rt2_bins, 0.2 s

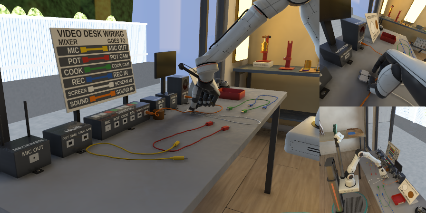R 645 80 19, 33 6 -94, 19 -98 0, 2, tips 24 49 155, 25 83 156, 9 61 106, -14 57 94, -31 56 85. Base. Camera -112 1173 372, 65 -72 -25, -74 -67 0

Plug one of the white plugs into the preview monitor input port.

0 127 138 122 128 128 128 251 128 128 128 128 128 128 128 128 128 128 128 128 128 128 128 128 128 128
